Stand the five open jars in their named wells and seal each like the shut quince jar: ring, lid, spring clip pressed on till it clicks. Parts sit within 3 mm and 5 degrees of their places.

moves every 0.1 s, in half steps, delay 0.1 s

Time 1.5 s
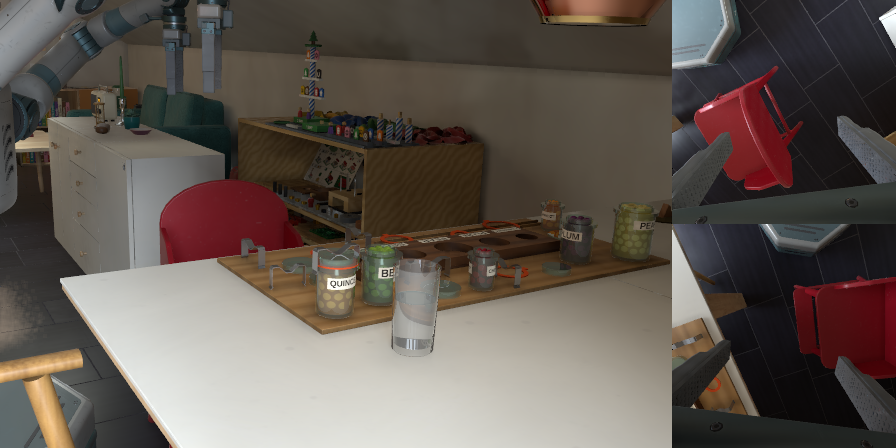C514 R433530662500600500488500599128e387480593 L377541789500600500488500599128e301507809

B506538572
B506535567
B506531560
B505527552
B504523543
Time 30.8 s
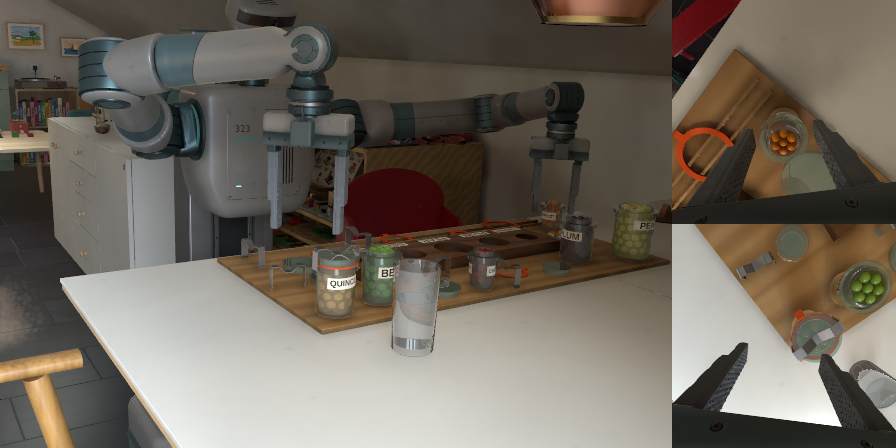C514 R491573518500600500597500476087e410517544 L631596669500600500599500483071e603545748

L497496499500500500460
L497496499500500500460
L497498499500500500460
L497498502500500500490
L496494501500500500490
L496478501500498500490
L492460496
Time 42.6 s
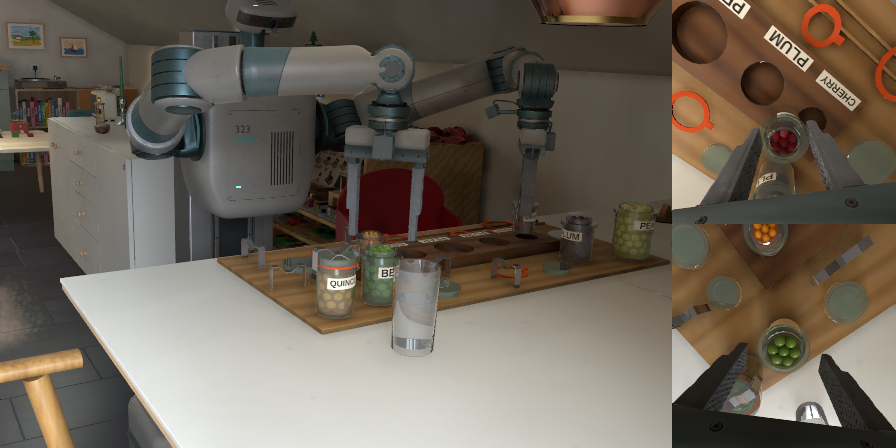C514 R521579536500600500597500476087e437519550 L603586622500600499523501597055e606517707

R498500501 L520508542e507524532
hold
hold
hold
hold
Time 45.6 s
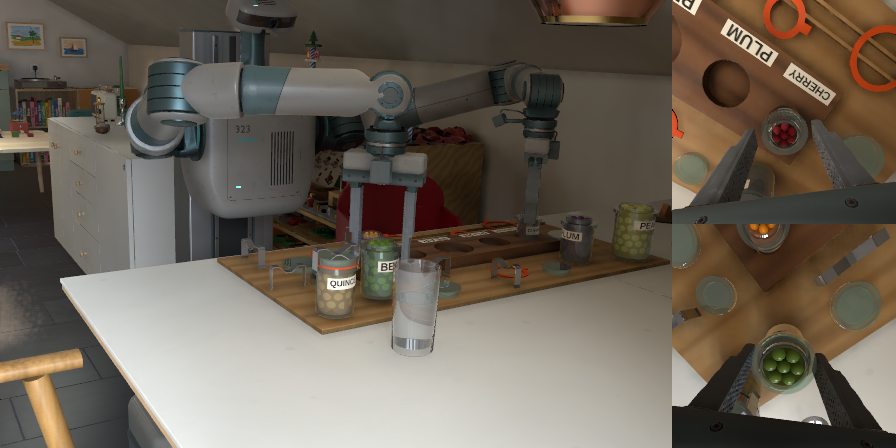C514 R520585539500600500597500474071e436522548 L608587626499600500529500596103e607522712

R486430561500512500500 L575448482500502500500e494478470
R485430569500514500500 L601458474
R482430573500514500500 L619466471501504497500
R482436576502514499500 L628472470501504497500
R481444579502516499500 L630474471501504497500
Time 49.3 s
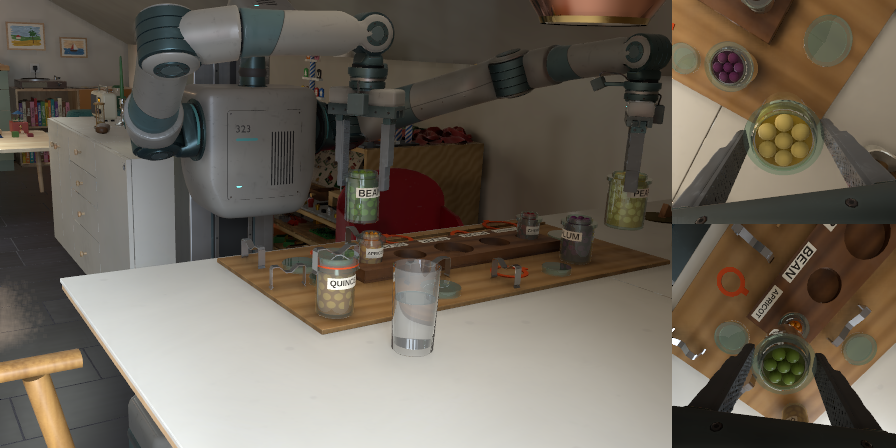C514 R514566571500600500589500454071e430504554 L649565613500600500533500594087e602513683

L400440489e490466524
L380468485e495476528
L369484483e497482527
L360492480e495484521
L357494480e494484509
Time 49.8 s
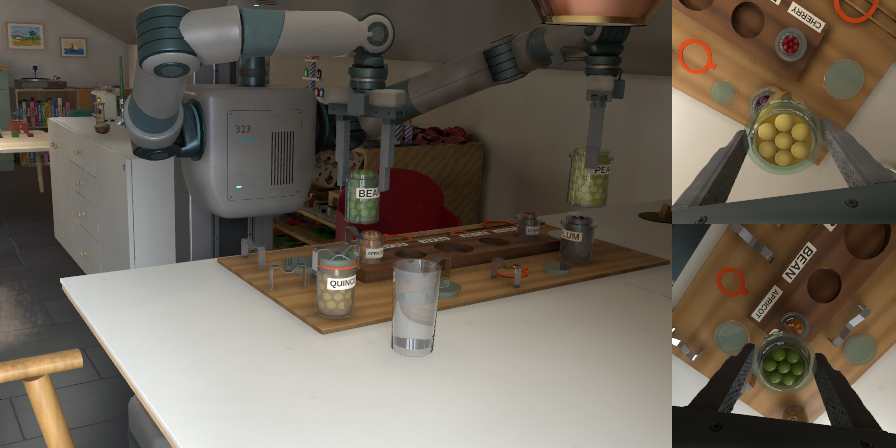C514 R514566572500600500589500454071e431504554 L624558609501600500533499594087e600507690

L358502481e492484498
L360510480e491486494
L361526482e491490484
L364536482e492494478
L367542483e491494470
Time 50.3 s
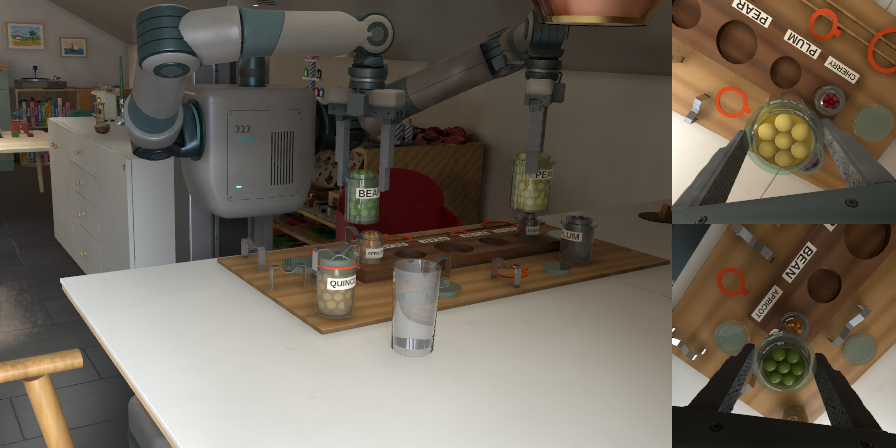C514 R514566572500600500589500454071e431504554 L594563605501600500533500594087e599504690

L368544482e488494462
L371544482e485492454
L377544483e485494450
L402544488e488498455
L428540491e491502462
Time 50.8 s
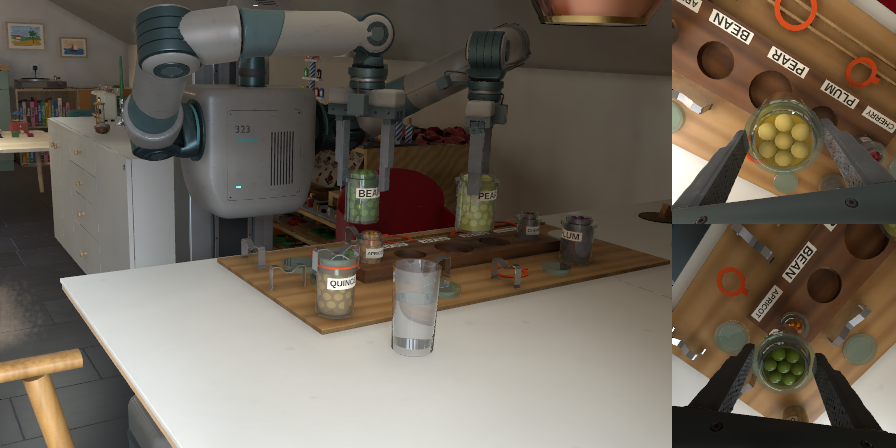C514 R514566571500600500589500454071e431504554 L568573601501600500533499594087e596502681

L459526497
hold
hold
hold
hold
hold
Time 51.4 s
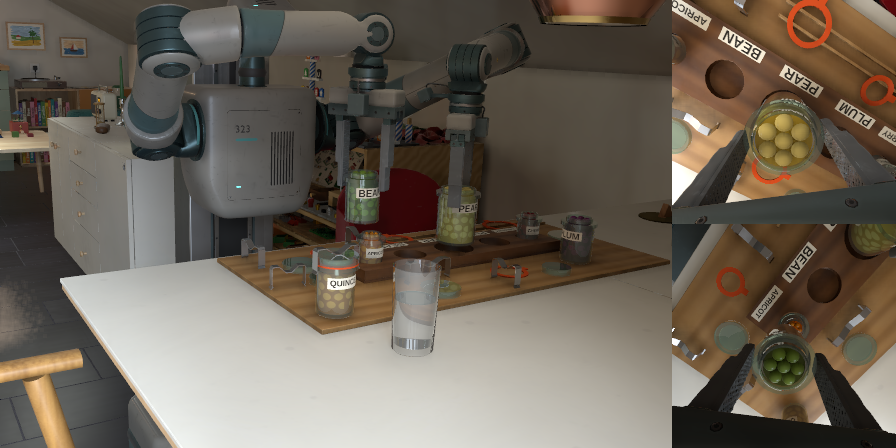C514 R514566572500600500589500454071e431504554 L563578601500600500533500594087e595502679

L497500499
L494506499
L494514499
L496518501
L498520501
L498518501
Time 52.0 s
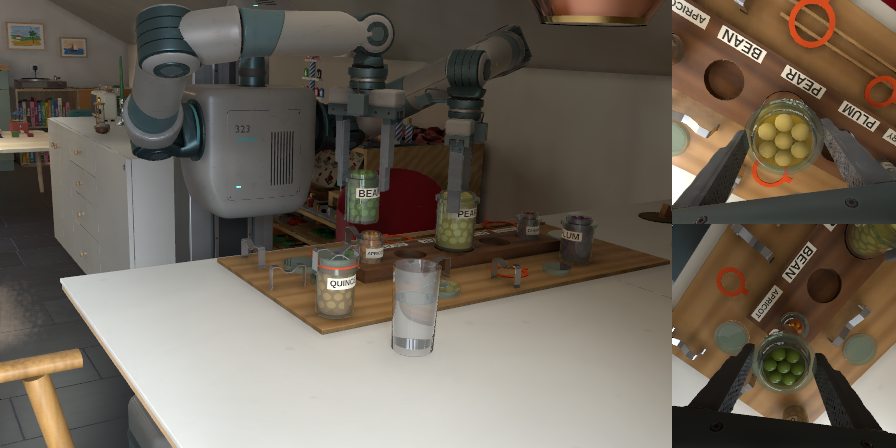C514 R514566571500600500589500454071e431504554 L563581600500600500533500594087e596504678

L497514502
L497510502
hold
hold
hold
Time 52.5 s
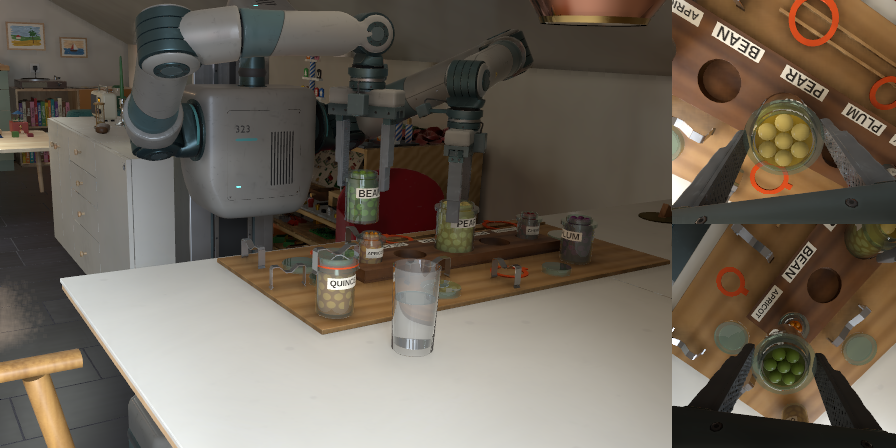C514 R514566572500600500589500454071e431504554 L563585600500600500533500594087e597505677

L498500501499500498512
hold
hold
hold
L498488501
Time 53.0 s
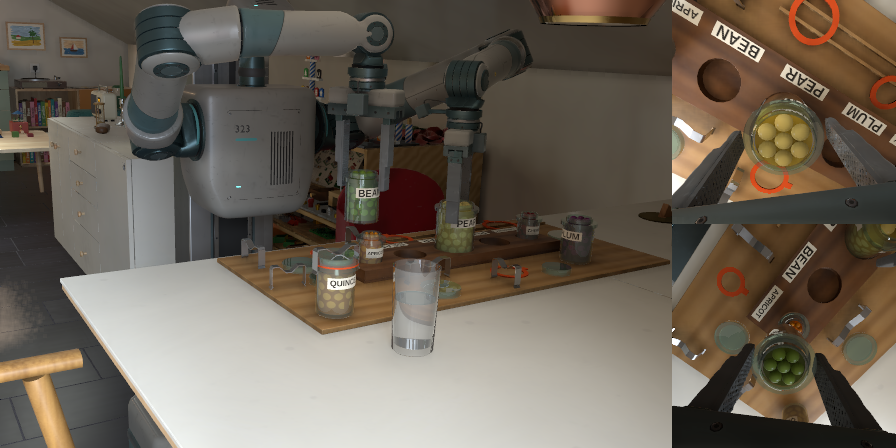C514 R514566572500600500589500454071e431504554 L563585600501600500533500594099e597505677

L497466502
R503496505 L501446502
R512498511 L508436502e490476510
R525500519e531498513 L527446503e495484513
R540504526e543498516 L552464505e504498519
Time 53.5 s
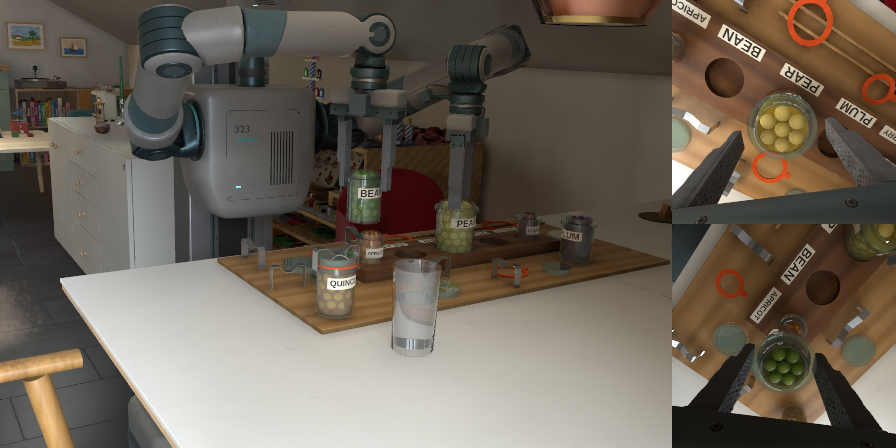C514 R516566573500600500589500454071e433504555 L564575600501600500533500594099e595502680

R552506532 L582484506500498500500e517518525
R563508539 L611496509e522528528
R564510541 L629506511500498500500e525534529
R564512541 L639512511500498500500e523536523
R554518536 L642514512500498500488e521536517
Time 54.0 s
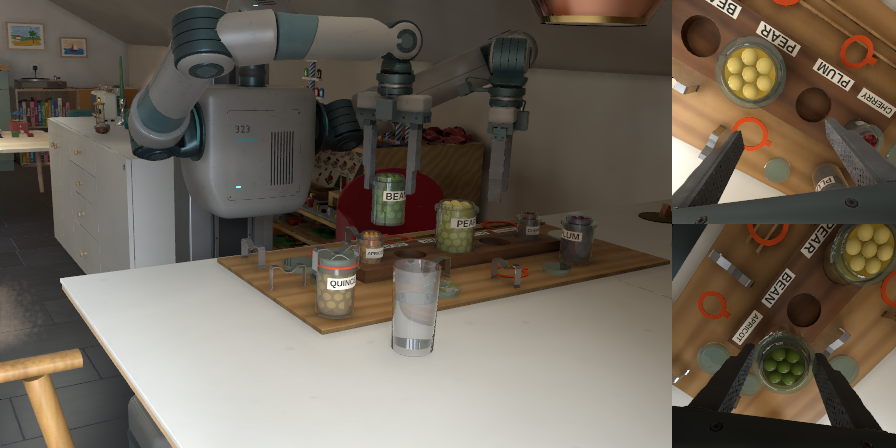C514 R529569581500600500589500454071e447504560 L589575602499600500532500595099e600507687

R544528528 L642514512501498497500e517534510
R532540522499502498500 L636514510501498497500e514532503
R523548516 L626514510e511530495
R516546513 L609512510e508526490
R512540511 L588510507e505522487
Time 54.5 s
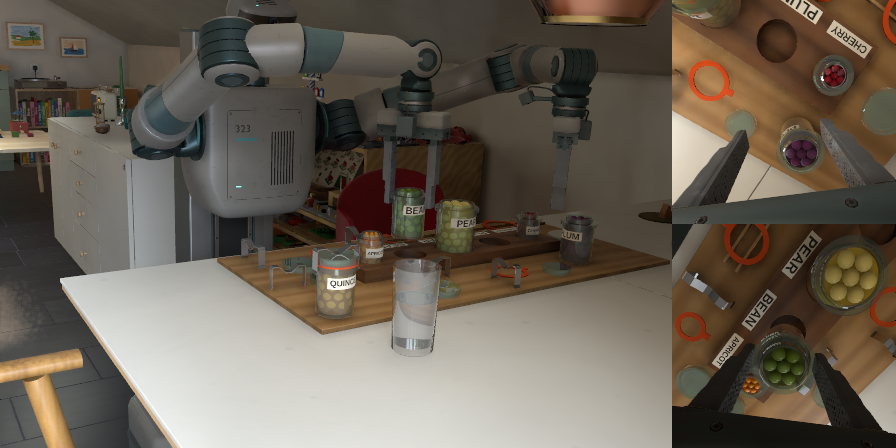C514 R538580586500600500588500453071e455509563 L620579605499600500531500595087e603514688

R508526509 L557504505498498497500e502510489
R503512505 L527500501e500506490
hold
L498496501501500497500
hold
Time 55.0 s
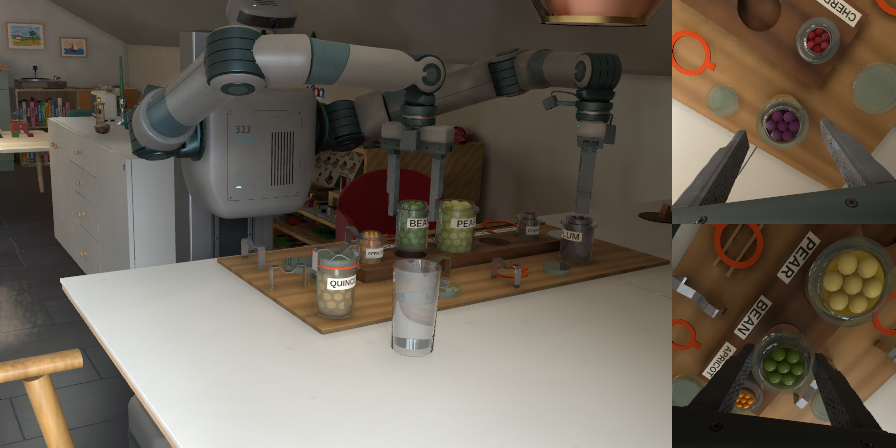C514 R539583586500600500588500453071e457511563 L626579605500600500530500595087e603515688

hold
L497516499
L494536499
L494548499
L496546501
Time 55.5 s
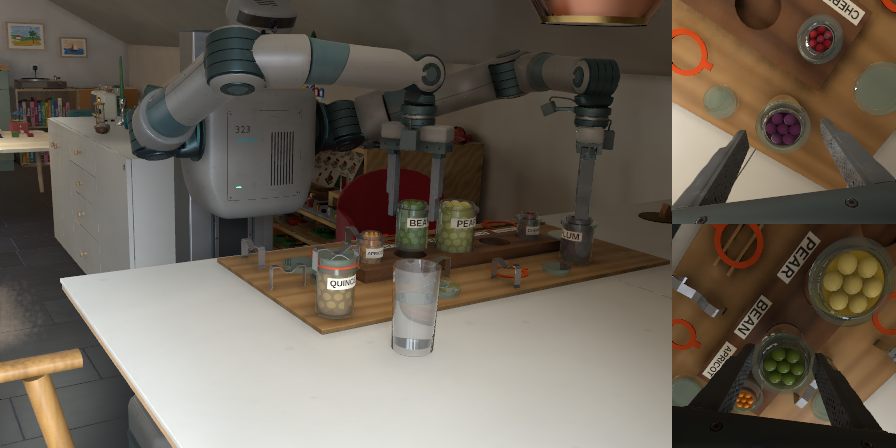C514 R539582586500600500588500453071e457511563 L626585605501600500530500595087e604517688

L496538501
L498530501
L497518502
hold
hold
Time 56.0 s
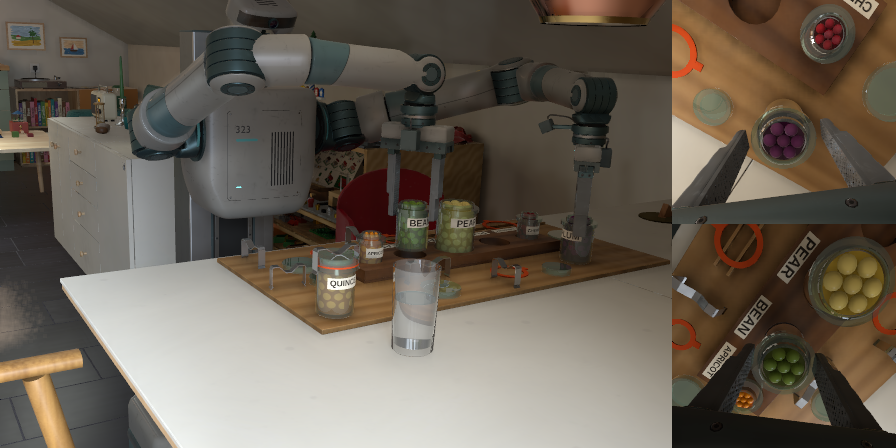C514 R539582586500600500588500453071e457511563 L625591605500600500530500595087e605521688

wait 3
L497496499
hold
L497496499
hold
hold
L498496501500500500460
L496492501500500500460
L494474502500504500460
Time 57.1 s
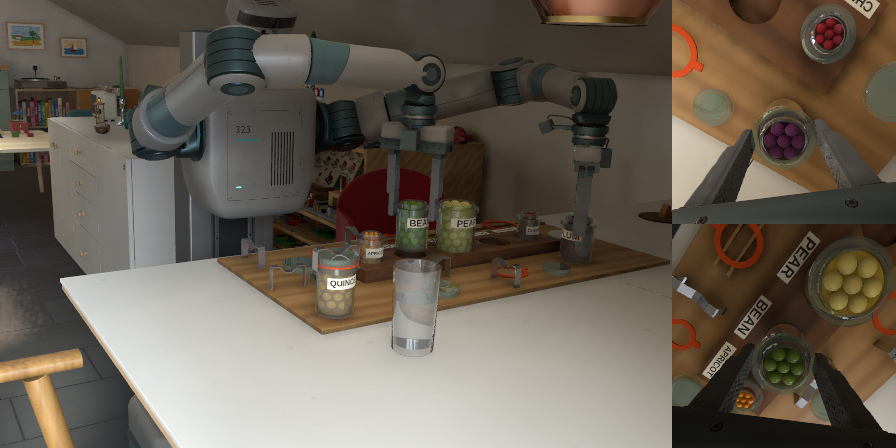C514 R539582586500600500588500453071e457511563 L626591605500600500530500595071e605520688

L485450503500512500490e492478496
L465422509500536500490e491468504
L440404515500562500490e490464514
L422396520500584500500e491464518
L414400523500594500500e491466518
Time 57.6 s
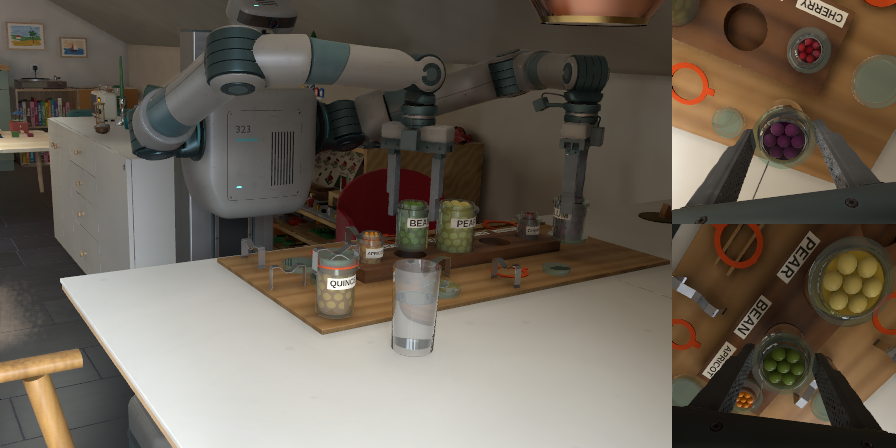C514 R539582586500600500588500453071e457511563 L617576607500600500559500581071e604514691

L409424524500600500500e493476517
L407452523500604500500e497488514
L407484523503604501500e502502513
L408510522501600502500e507512510
L415542522501592502500e510526508
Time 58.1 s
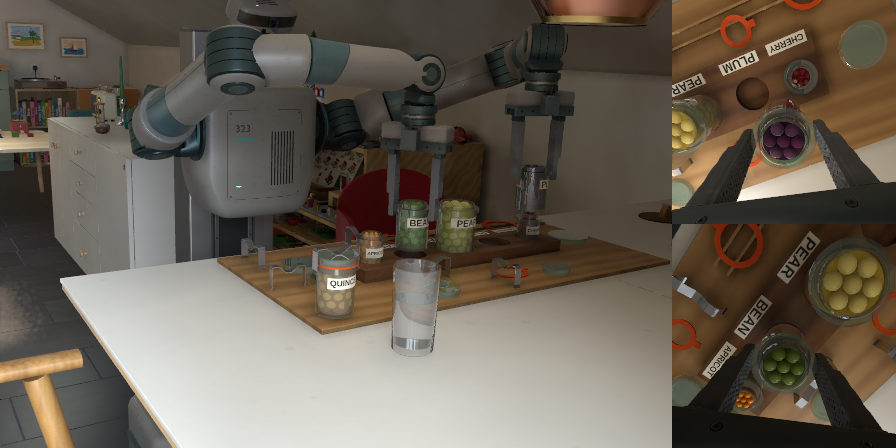C514 R539582586500600500588500453071e457511563 L598567611501600500599499516071e603511696

L424566521501582502500e513534505
L441572517501564502500e513536501
L459562511500544500500e511530498
L477538506500522500500
L488516504
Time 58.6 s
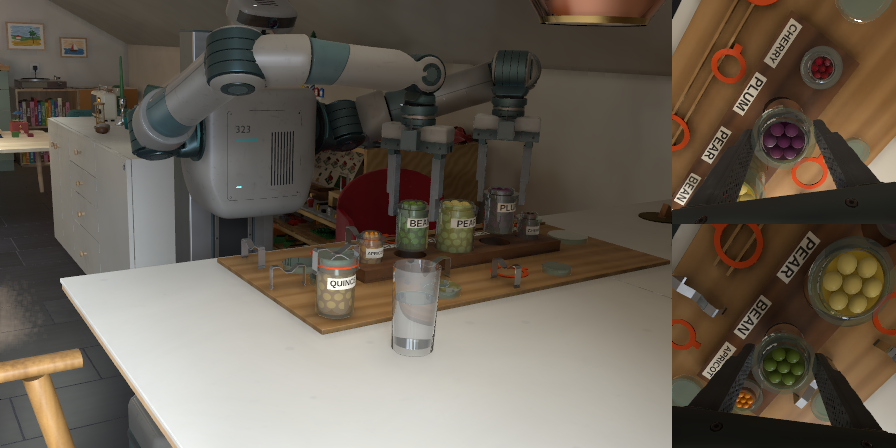C514 R539583586500600500588500453071e457511563 L586581614500600500596500471071e606518697

hold
L497496502500500500500
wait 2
R496502501 L497500499
R496508501502500499500 L497506499
R496516501 L497516499
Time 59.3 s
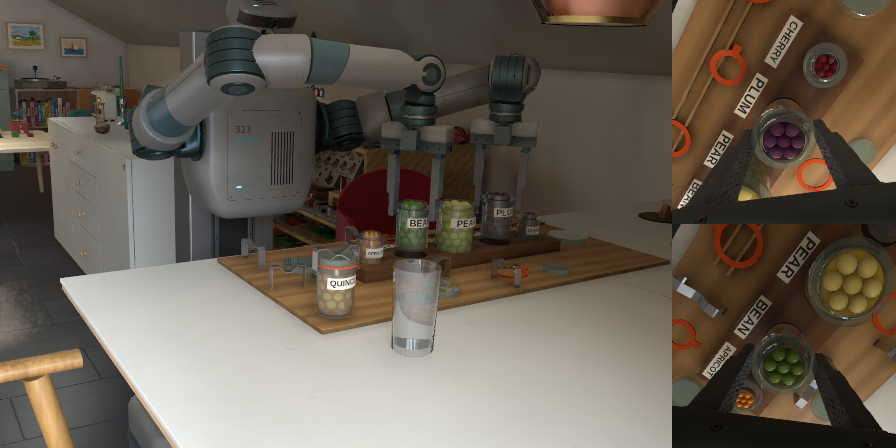C514 R539583586500600500588500453071e457512563 L586583615500600500595500470071e606518697

R497522499 L497522499
R498524501 L497524502
R498522501 L497522502
R497516502 L497516502
R497512502 L497510499
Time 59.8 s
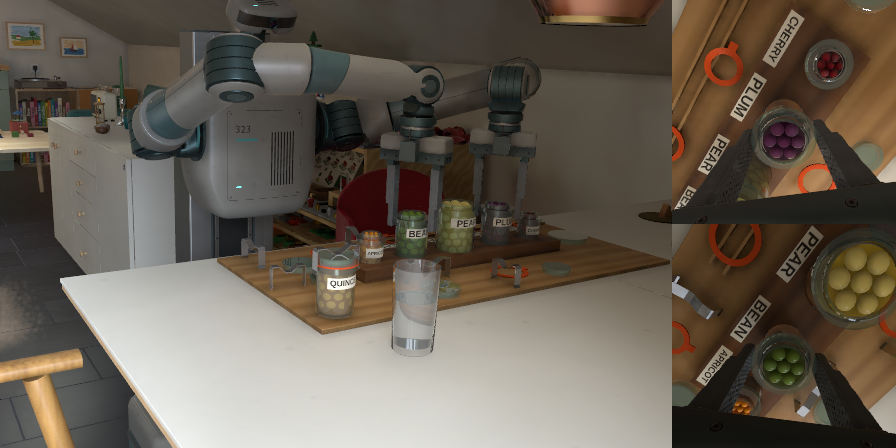C514 R539589586500600500588500453071e457515561 L586588615500600500595500470071e607521697

L497504499
hold
hold
R497502499500500500512 L498500501500500500512
hold
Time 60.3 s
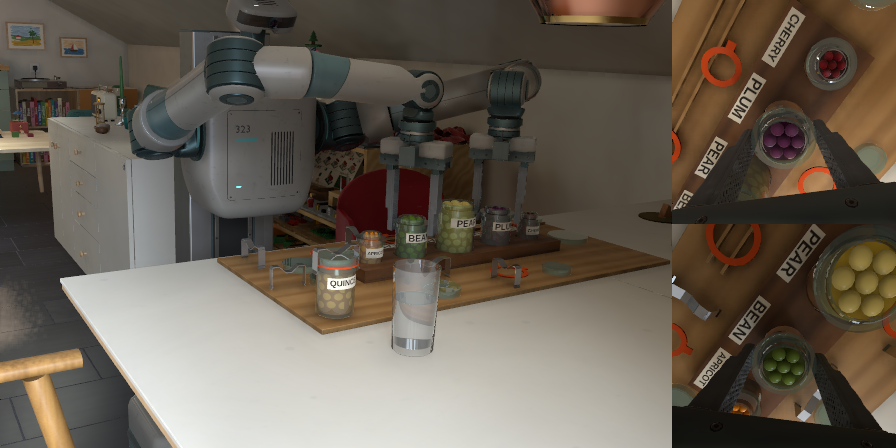C514 R539590586500600500588500453079e457515561 L586590614500600500595500470076e607522697

hold
R498498501
R497494502 L497494502
R497476502 L497480502
R497456502 L496464501
R494438502500496500500 L495448503502502506500e493480497
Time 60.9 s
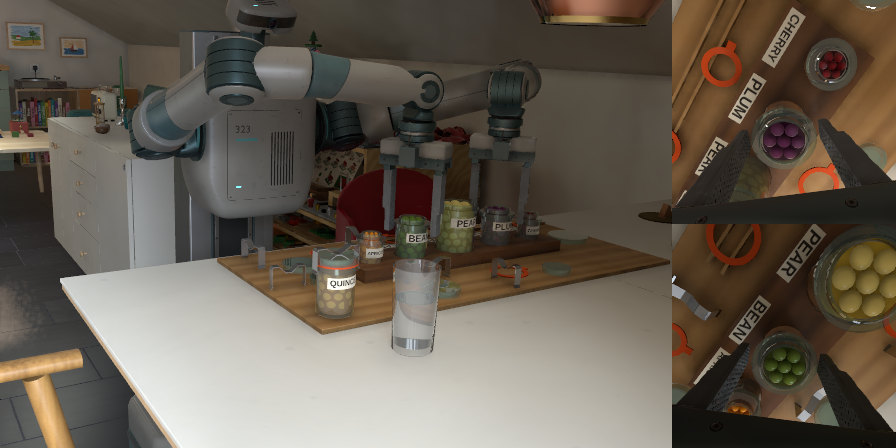C514 R539588586500600500588500453083e457514562 L586588615500600500595500470083e607521697

R487432502500490500500 L494442509505504511500
R472444505500476500500 L493450525507512514500
R452462511500458500500 L491464543509522516500
R429482517500438500500 L488480567509536516500
R412492520500422500460e439504464 L486490582509544516500
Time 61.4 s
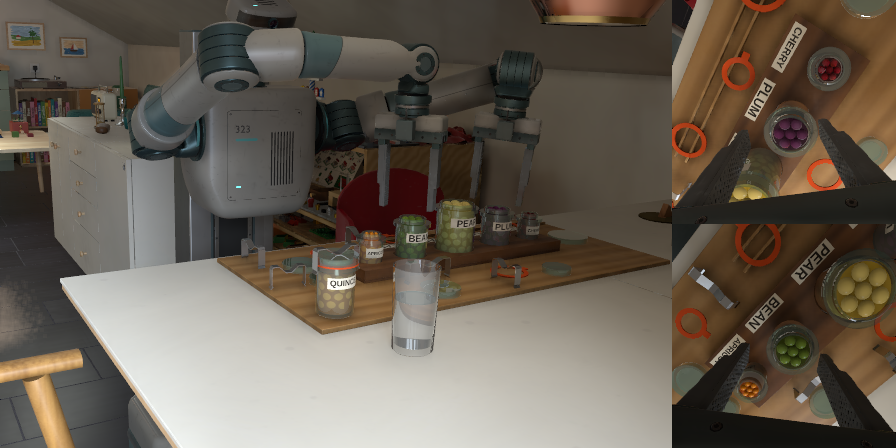C514 R533577588500600500595500469083e451509560 L585579619491599505592510462083e606520701

R403502521500416500460 L488504588507548510500
R407510520501418502460 L492514583505546504460e506520551
R416534519501426502480 L493536575503542501460
R426558517501434502500 L494556565502536499460
R434580517501440502500 L497570558500532500477
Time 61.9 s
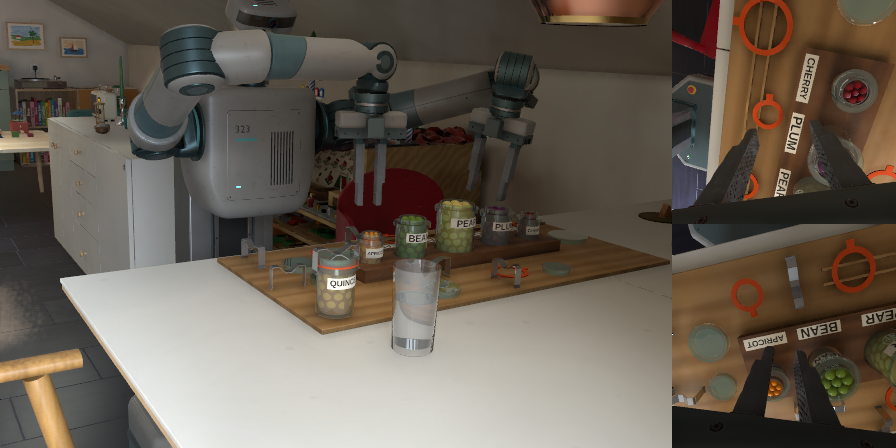C514 R514580592501600500596499529025e438514551 L583582637489599512573516434043e608526713

R440588515499446503500 L495568552500530500500
R450578512500458500500 L496558544500524500500
R462562509500470500500e486540483 L496544532502518499500
R479536505500484500500 L496526519
R489516502
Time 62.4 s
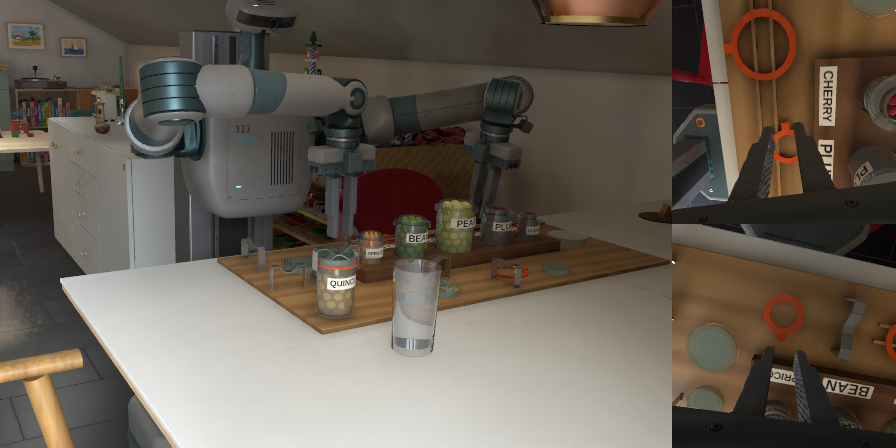C514 R503597594500600500580500559025e433525546 L582596647492599514559516421024e609533720

L498500504500502500500
hold
hold
L497512499
L498526501498502501500
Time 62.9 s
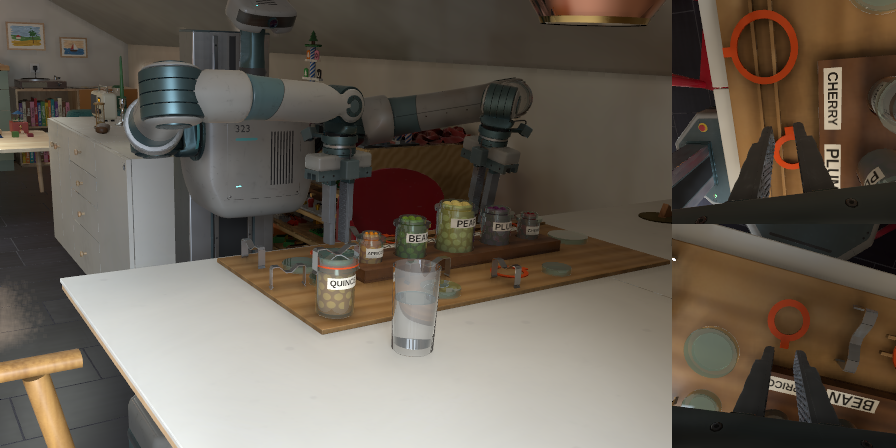C514 R503598595500600500579500561025e433525546 L582597648492599514558517420024e609533720

L498536501
L498534501
L496528501499500503500
L496522501
L498512501
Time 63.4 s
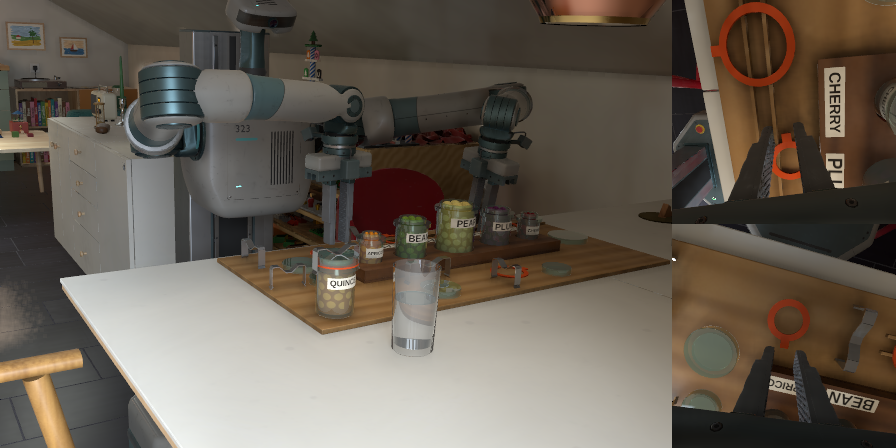C514 R503598595500600500580500561025e433525546 L582604648490599514557517420024e610537721

hold
L498500501
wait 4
L497500499
hold
hold
L497500499500500500476
hold
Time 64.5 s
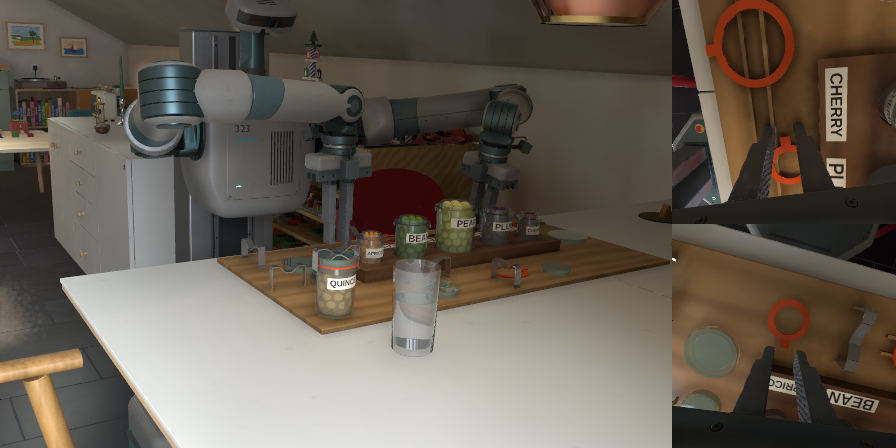C514 R503598595500600500580500561025e433525546 L582605648490598514557517420024e610537721

hold
hold
L498490501
L498472501499498498500e497486499
L502444496496486498500e496478508
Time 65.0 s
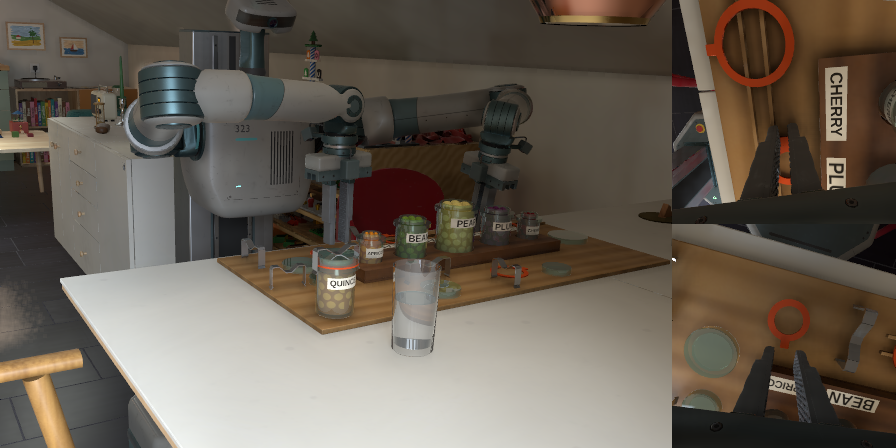C514 R503598595500600500580500561025e433525546 L582605648490598514557517420011e610536721

L512420489493466493500e494472516
L522406482489442491500
L532400476488424486500
L535412473490412485500
L539436473491406484500
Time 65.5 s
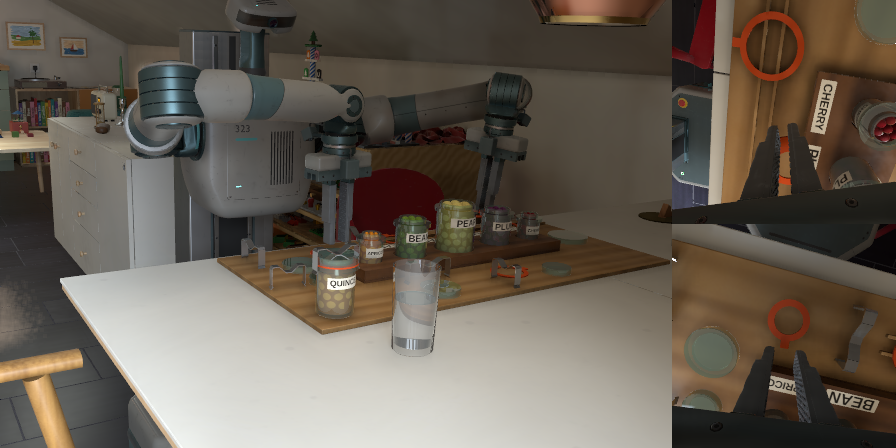C514 R503598595500600500580500561025e433525546 L587587644493600504583508445011e608530724

L541464474494402485500e495476493
L541486474498400489500
L539502475499402496500
L536512478499408498500
L531516481500420500500
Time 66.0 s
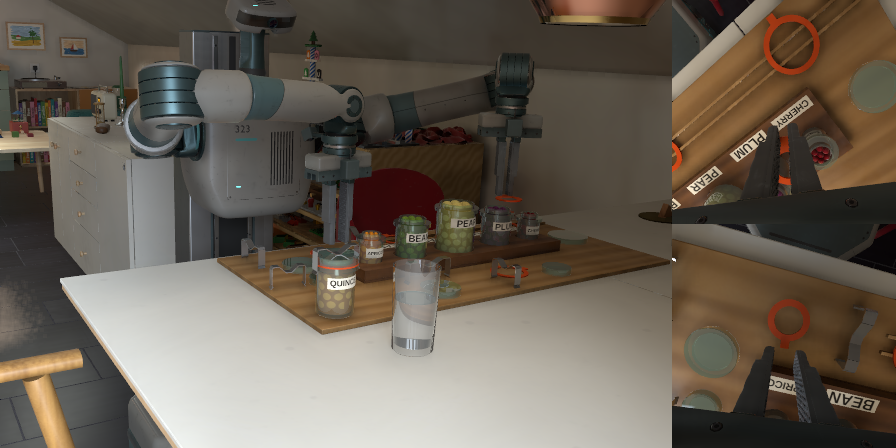C514 R503598594500600500580500561025e433525546 L597582638500600499597500523011e608527722

L524516486499436498500
L515510490499458498500
L507506495499478498500
Le499494498
hold
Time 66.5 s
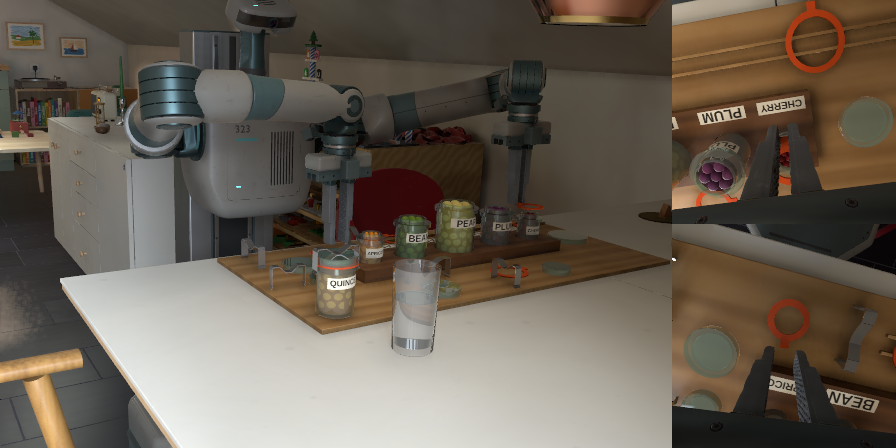C514 R503598595500600500580500561025e433525546 L601585636501600499585500552011e608528721

hold
hold
hold
R497512499500502500500 L496502501
R497528499 L496508501
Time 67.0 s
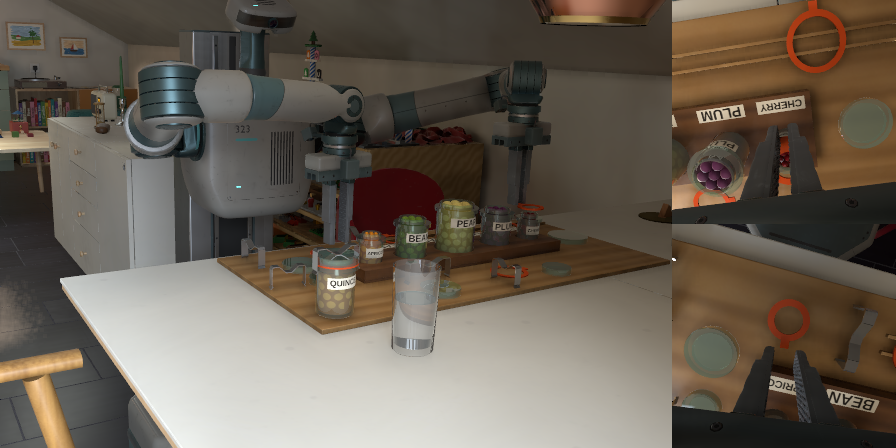C514 R503599594500600500580500560025e433526546 L601585636501600499585500552011e608527721

R497536499500502500500 L496516501
R498536501 L497520499
R498528501 L498520501
R498524501 L497516502
hold
